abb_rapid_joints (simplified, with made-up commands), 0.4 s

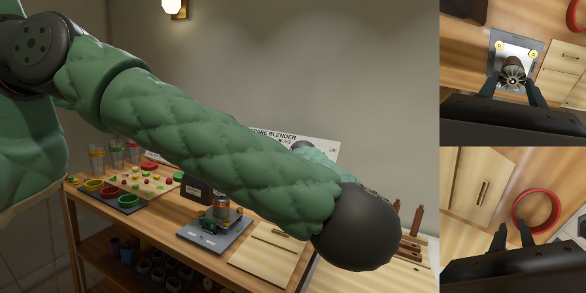R joints -22 67 14 105 -114 86 73, 530 -710 66, 0 0 -100, 90 43 0, 26. L joints 73 -19 -96 87 -106 88 90, 445 -462 148, 0 -1 -100, -29 -96 1, 55. Torso joints 863. Base. Camera -314 -654 524, 93 25 -28, 27 -96 3
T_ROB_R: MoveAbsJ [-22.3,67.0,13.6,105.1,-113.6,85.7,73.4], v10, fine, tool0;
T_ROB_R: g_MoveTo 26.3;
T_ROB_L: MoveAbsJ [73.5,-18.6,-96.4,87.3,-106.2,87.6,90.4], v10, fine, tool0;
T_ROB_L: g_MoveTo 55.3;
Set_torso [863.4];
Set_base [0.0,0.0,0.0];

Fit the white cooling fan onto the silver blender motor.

T_ROB_R: MoveAbsJ [-22.3,67.0,13.6,105.1,-113.5,85.7,73.4], v10, fine, tool0;
T_ROB_L: MoveAbsJ [72.7,-18.7,-97.4,86.6,-106.7,86.8,90.1], v40, fine, tool0;
T_ROB_L: g_MoveTo 47.1;
Set_base [0.0,0.1,0.0];
